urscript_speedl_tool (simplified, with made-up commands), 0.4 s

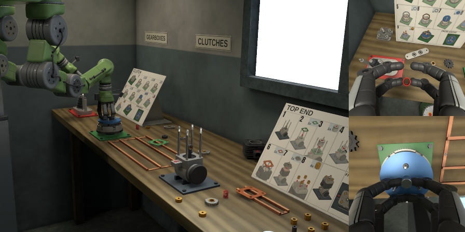R -327 468 1862, 0 100 0, 49 0 -87, 14, tips 19 -15 131, 18 15 130, -18 5 130, -18 -5 130. L -520 347 2207, 52 77 38, 59 0 -81, 11, tips 19 14 131, 18 -14 130, -18 -14 131, -18 14 131. Base. Camera 548, 0 23 97, 100 -1 0

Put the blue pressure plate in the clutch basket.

right: speedl(in_tool([0.002, -0.001, 0.042, 0.00, 0.00, 0.00]), a=5)
right: rq_move(255)
right: set_thumb([0.000, 0.000, 0.000])
right: set_index([0.000, 0.000, 0.000])
right: set_middle([0.000, 0.000, 0.000])
right: set_ring([0.000, 0.000, 0.000])
left: speedl(in_tool([0.000, -0.001, 0.000, 0.00, 0.00, 0.00]), a=5)
left: rq_move(232)
left: set_thumb([0.000, 0.000, 0.000])
left: set_index([0.000, 0.000, 0.000])
left: set_middle([0.000, 0.000, 0.000])
left: set_ring([0.000, 0.000, 0.000])
set_base([0.000, 0.000, 0.000])
